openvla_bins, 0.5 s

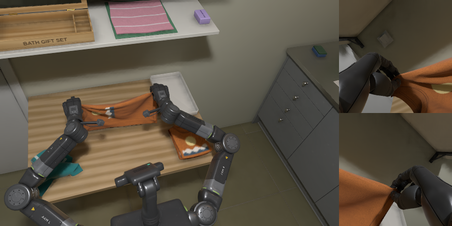R -81 -98 1360, -27 -1 96, -17 -98 -6, 0, tips 16 46 121, 22 60 126, 5 58 125, -13 53 122, -28 55 109. L -431 -30 1264, -27 -1 96, 17 98 6, 0, tips 16 -45 122, 20 -59 125, 4 -59 125, -13 -53 122, -27 -56 109. Base. Camera 1244, 9 -63 -77

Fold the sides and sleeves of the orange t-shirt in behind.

134 166 133 114 130 125 0 128 128 128 128 128 128 128 128 128 128 128 128 128 128 128 134 165 133 114 131 124 0 128 128 128 128 128 128 128 128 128 128 128 128 128 128 128 128 128 128
